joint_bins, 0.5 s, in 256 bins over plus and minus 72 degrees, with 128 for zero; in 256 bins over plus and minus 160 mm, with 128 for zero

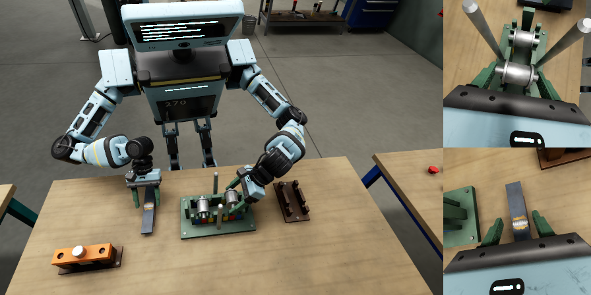R joints 75 45 -56 128 -148 97 69, 510 -212 51, 60 -6 -80, -11 -99 0, 62. L joints 97 30 -60 81 -85 78 -54, 593 77 114, 3 -63 -78, -98 12 -14, 82. Torso joints 405. Base. Camera 919 -72 797, -62 19 -76, 25 97 4

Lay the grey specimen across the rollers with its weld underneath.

125 128 125 123 123 121 128 50 126 129 128 129 128 127 128 166 128 128 128 128
